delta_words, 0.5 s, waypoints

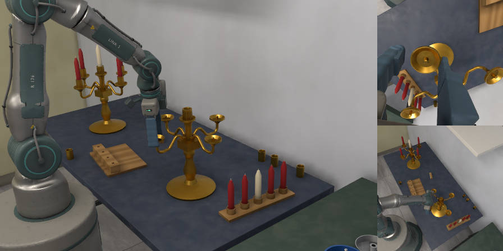R -132 591 1357, 5 98 18, 8 -18 98, 65. Base. Camera 841, -2 39 92, 100 5 0

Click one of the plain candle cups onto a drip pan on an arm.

R left 7 up 39 away 31 tipright 1 B500500500
